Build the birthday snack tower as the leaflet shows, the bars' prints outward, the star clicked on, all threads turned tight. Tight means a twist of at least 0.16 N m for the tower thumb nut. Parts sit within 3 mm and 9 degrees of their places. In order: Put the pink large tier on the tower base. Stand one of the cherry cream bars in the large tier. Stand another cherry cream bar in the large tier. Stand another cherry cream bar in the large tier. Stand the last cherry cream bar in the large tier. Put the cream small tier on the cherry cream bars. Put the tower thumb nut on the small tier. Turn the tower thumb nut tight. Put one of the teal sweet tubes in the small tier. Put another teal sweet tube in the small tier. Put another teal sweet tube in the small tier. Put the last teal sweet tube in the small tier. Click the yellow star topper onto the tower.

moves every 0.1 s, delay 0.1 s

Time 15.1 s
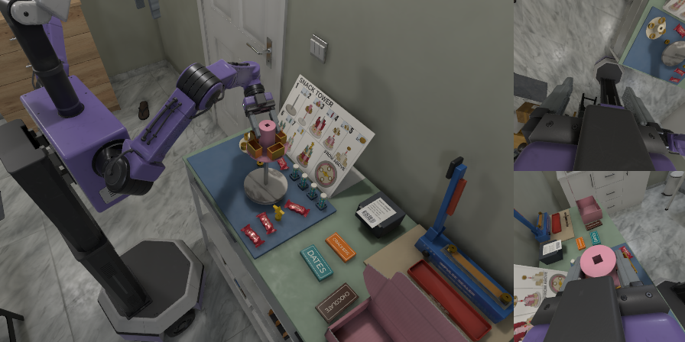C549 R507689449530547417406500466056e462625424 L405632540500600500567500426094e330612526

hold
R500504500500501500500
R499509499
R499514499
R500518500
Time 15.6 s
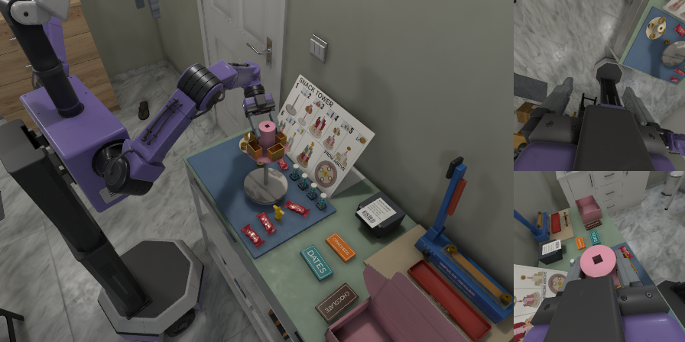C549 R507690448530547417406500466056e463626425 L405632540500600500567500426094e330612526

R500519500
R500521500
R500521500
R500524500
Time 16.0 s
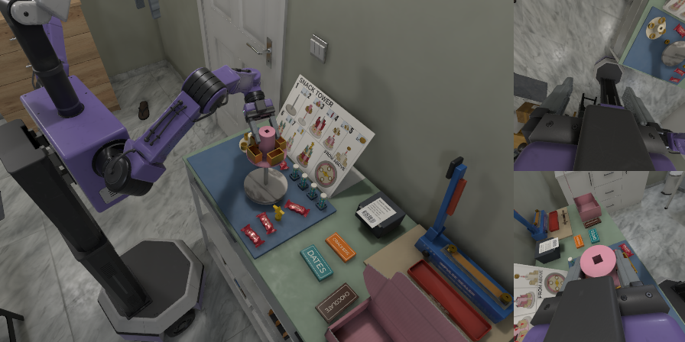C549 R507696448530547417406500467056e465629425 L405632540500600500567500426094e330612526

R500530500e513521502
R499538500
R500544499
R500547499
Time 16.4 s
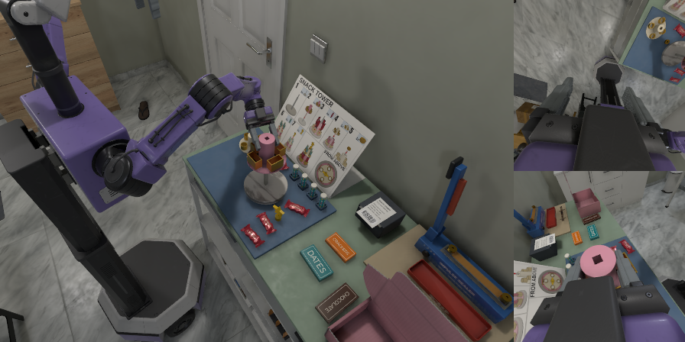C549 R507705448529547417406500467056e468635426 L405632540500600500567500426094e330612526

R500548499500500500500
R499548500
R499548500
R499547500
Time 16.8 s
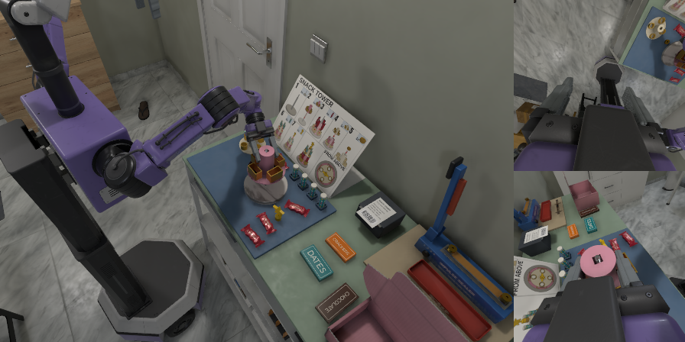C549 R507720448529547416406500467056e472645428 L405632540500600500567500426094e330612526

R500544500
R500539500
R500529500
R500520500
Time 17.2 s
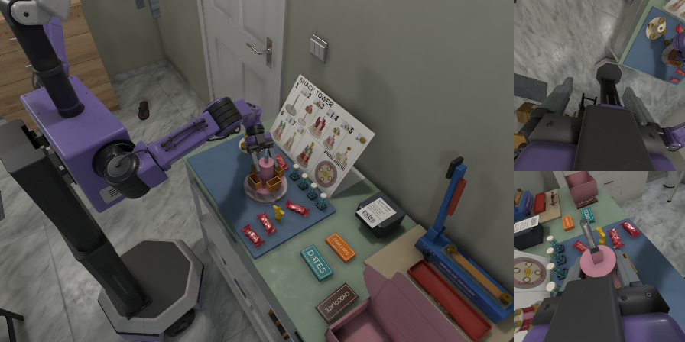C549 R507734448529547416406500467056e474656431 L405632540500600500567500426094e330612526

hold
hold
hold
hold
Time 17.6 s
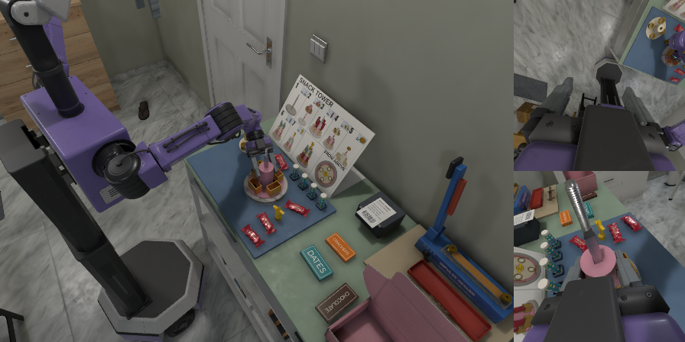C549 R507739448529547417406500467056e474660432 L405632540500600500567500426094e330612526

R499501500500500500524
hold
hold
hold
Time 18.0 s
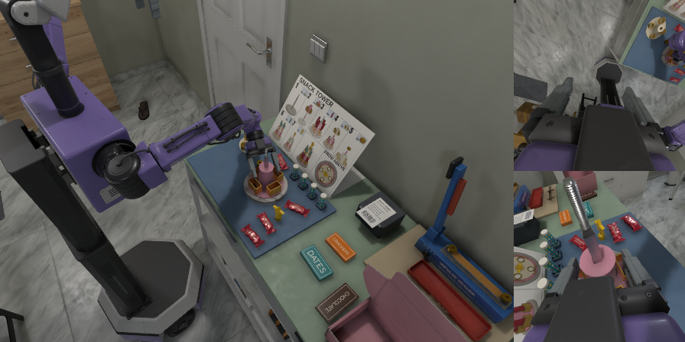C549 R507739448529547417406500467080e474660432 L405632540500600500567500426094e330612526

R499497503
R497494510
R494488520500501500500
R491482531501503500500
R492480533504507501497
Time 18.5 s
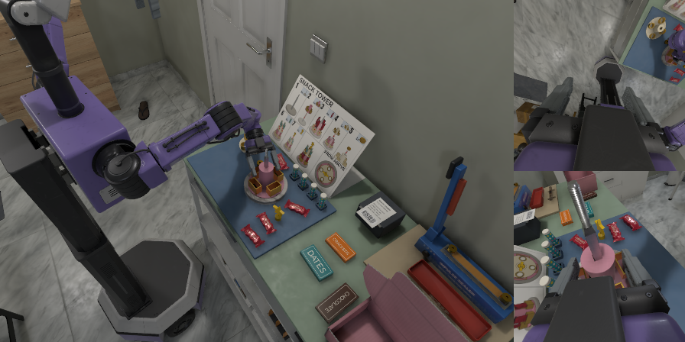C549 R506738451529547417406500467080e473660433 L405632540500600500567500426094e330612526

R497483527508513501500
R503488518511518502500
R508491511512521502500
R510492507513522502497
